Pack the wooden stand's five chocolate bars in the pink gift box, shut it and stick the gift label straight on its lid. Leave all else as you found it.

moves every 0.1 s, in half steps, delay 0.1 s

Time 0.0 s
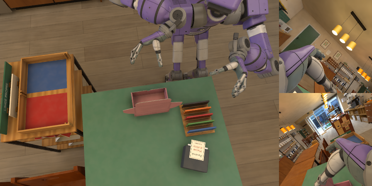C570 R501695350487542410401500515096t515488623i521606624m504606625r487607622e473686431 L575692326417503444449534579096t515512623i521394624m504394625r487393622e657749368

hold
R500496500 L499496502e484512501
R499484502e503480509 L499484502e455530508
R499470502e507460515 L499468502e437532514
R501456503498500499500e507446517 L501454503e429518519
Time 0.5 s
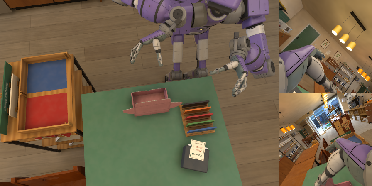C570 R500692350486541410401500515096t515488623i521606624m504606625r487607622e474682433 L574688326417503445449534579096t515512623i521394624m504394625r487393622e650754369

R501444503e510440517 L501444503497500501500e426502519
R501442503e510442517 L500442500e434490518
R499450502e508446513 L500450500e450480516
R500456500e506448512 L499456502e460476519
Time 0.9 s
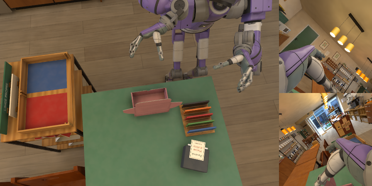C570 R500681351487541410401501515096t515488623i521606624m504606625r487607622e476670436 L575677327417502445449535579096t515512623i521394624m504394625r487393622e637752373

R500456500499500502500e505446511 L499456502e465474519
R501456503e505446511 L500456500e466472520
R501460503e505448511 L500460500e470472523
R500460500e505446511 L500460500e469472524
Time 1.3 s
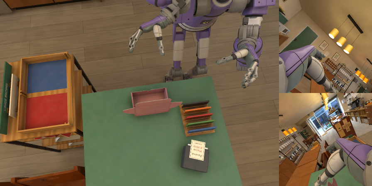C570 R500672351486540410401500515096t515488623i521606624m504606625r487607622e477661438 L574668327417502445449535579096t515512623i521394624m504394625r487393622e631747376

R500460500e508444510 L500460500e466470528
R500460500e508442510 L500460500e464470531
R499464497e509440508 L500466500e462472537
R501476496e508438503 L501478496e465478544
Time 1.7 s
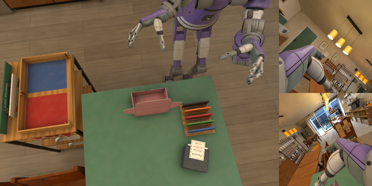C570 R500663351486540410401500515096t515488623i521606624m504606625r487607622e479646440 L574659327417502445449535579096t515512623i521394624m504394625r487393622e622739383

R502492494503500499500e507458500 L500496493503498499500e463492540
R501504496e504484498 L500506493e471502524
hold
hold
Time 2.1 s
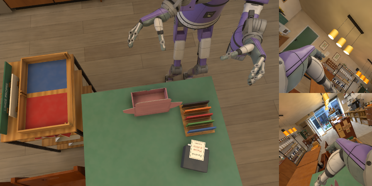C570 R500663350486542410401500515096t515488623i521606624m504606625r487607622e480640440 L575659326417503444448534579096t515512623i521394624m504394625r487393622e617739389

hold
hold
B500499499
B499496497
B498491495
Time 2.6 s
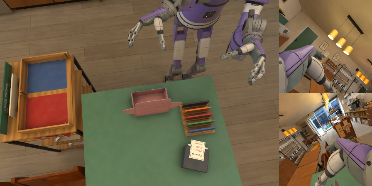C570 R500663350486542410401500515096t515488623i521606624m504606625r487607622e480641440 L575659326417503444448534579096t515512623i521394624m504394625r487393622e617739389

B498486493
B497482490
L497500501 B497479488
B496475485
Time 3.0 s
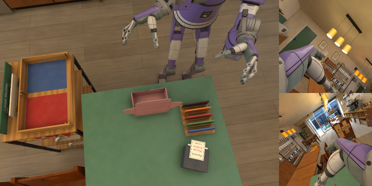C570 R493662352484542410401500517096t515488623i521606624m504606625r487607622e474641443 L567659327416503446450534580096t515512623i521394624m504394625r487393622e610739388

B495472484
B494469482
B494467481
B494464479
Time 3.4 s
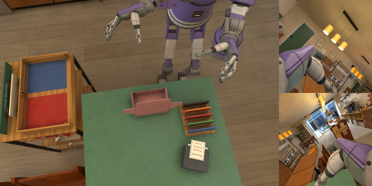C570 R477662358480542411402500522096t515488623i521606624m504606625r487607622e462641449 L550659329414503450454534582096t515512623i521394624m504394625r487393622e596739389

B494462478
B493461477
R497500501 B493461477
B493461477
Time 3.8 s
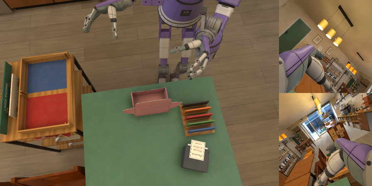C570 R455663366475542413404500528096t515488623i521606624m504606625r487607622e446641458 L525659333411503455459534585096t515512623i521394624m504394625r487393622e576739389

B493461477
B493462478
B493462478
B494464479
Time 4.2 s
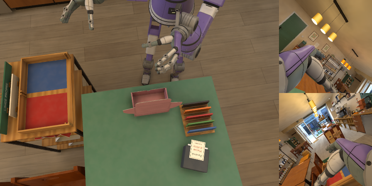C570 R431662378468542415406500535096t515488623i521606624m504606625r487607622e427641472 L498659339407503462465534587096t515512623i521394624m504394625r487393622e550739393

B494466481
B495469482
B495472483
B496475485
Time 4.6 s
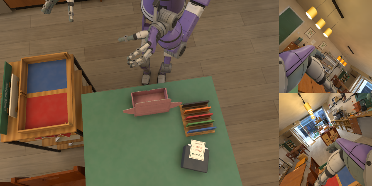C570 R412662388464542417408500540096t515488623i521606624m504606625r487607622e415641482 L478659346406503467470534589096t515512623i521394624m504394625r487393622e533739396

B496478488
B497482490
B498486492
B499491495
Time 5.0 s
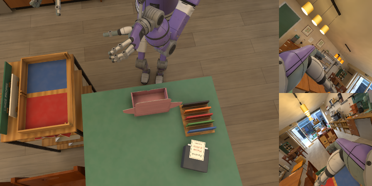C570 R401662395461542418410500543096t515488623i521606624m504606625r487607622e407641488 L465659351404503471473534590096t515512623i521394624m504394625r487393622e523739398

B499495497
hold
hold
hold
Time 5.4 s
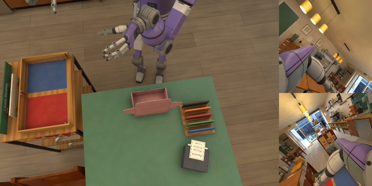C570 R399662397460542418410500544096t515488623i521606624m504606625r487607622e406641489 L463659352404503471474534590096t515512623i521394624m504394625r487393622e522739399

hold
hold
hold
hold
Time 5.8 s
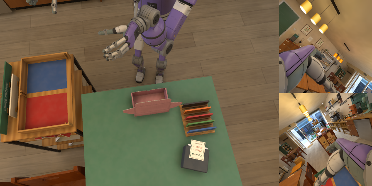C570 R399662397460542418410500544096t515488623i521606624m504606625r487607622e406641489 L463659352404503471474534590096t515512623i521394624m504394625r487393622e522739399

hold
R500504500499500497500
R499514497501498491500
R500526493503496482500
R501540488502494472500e486516500
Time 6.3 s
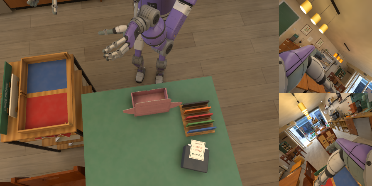C570 R399665396464545418410506543096t515488623i521606624m504606625r487607622e405642489 L463659352404503471474534590096t515512623i521394624m504394625r487393622e522739399

R505556486502494462500e483522500
R513566482503492453500e475532497
R520574478503490443500e469542496
R531578476499488434500e468548497
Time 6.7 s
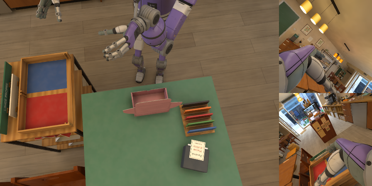C570 R402677393481553417413529539096t515488623i521606624m504606625r487607622e402646488 L463659352404503471474534590096t515512623i521394624m504394625r487393622e522739399

R545578473497488423500e465556495
R562574470496488414500e462566491
R573560465494490406500e463572487
R583544460490492396500e464582485
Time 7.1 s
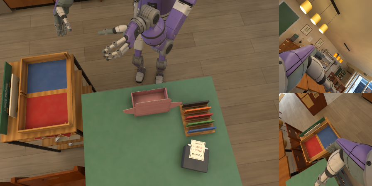C570 R414693387519551416440574531096t515488623i521606624m504606625r487607622e395657487 L463659352404503471474534590096t515512623i521394624m504394625r487393622e522738399

R586520457487496389500e468586483
R579496453488500384500e472592478
R565476445488506377500e475604473
R542460439489514371500e482610466
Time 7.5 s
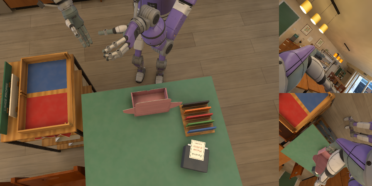C570 R432694377547513413514596522096t515488623i521606624m504606625r487607622e388674483 L463659352404503471474534590096t515512623i521394624m504394625r487393622e522739399

R512452433492520371500e490612469
R482458424499526368500e500614458
R453478414508530365500e507618454
R432504409516532368500e517610454
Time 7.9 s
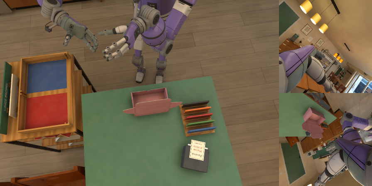C570 R432683362524474407589545510096t515488623i521606624m504606625r487607622e386697476 L463659352404503471474534590096t515512623i521394624m504394625r487393622e522739399

R421550407529534370500e526608455
R427592406540534375500e535606453
R446636406552530376500e544604450
R477672414562524382500
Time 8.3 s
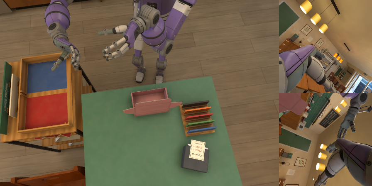C570 R415697343482496402588455486096t515488623i521606624m504606625r487607622e390719467 L463659352404503471474534590096t515512623i521394624m504394625r487393622e522739399

R518696428568516391500
R556706444574510400500e566584451
R578688457576506411500e564570450
R582650469572500428500e556546447
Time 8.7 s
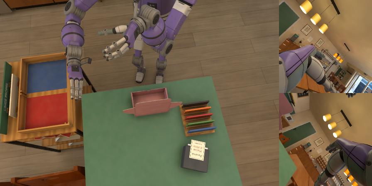C570 R423744328496561421528425440096t515488623i521606624m504606625r487607622e405741453 L463659352404503471474534590096t515512623i521394624m504394625r487393622e522739399

R570608476567498442500e545526441
R550560481558494458500e534506441
R535524488548488470500e523494443
R531500494540484474500e516484445
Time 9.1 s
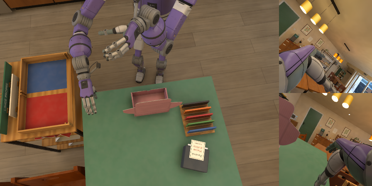C570 R436760325524585454510451414096t515488623i521606624m504606625r487607622e413743441 L463659352404503471474534590096t515512623i521394624m504394625r487393622e522739399

R532488500535482478500e513482450
R534476504528478481500e512480455
R536472508523476482500e510482461
R532468510517478483500e509482465
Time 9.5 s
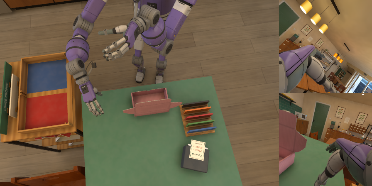C570 R444756327543588478518468407096t515488623i521606624m504606625r487607622e415739431 L463659352404503471474534590096t515512623i521394624m504394625r487393622e522739399

R529470510515480486500
R525470510511482488500
R520478509507484490500
R513486506505488493500
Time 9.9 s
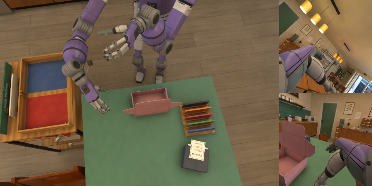C570 R449751329552585491526473407096t515488623i521606624m504606625r487607622e416737427 L463659352404503471474534590096t515512623i521394624m504394625r487393622e522739399

R507492505
R502496501
hold
hold
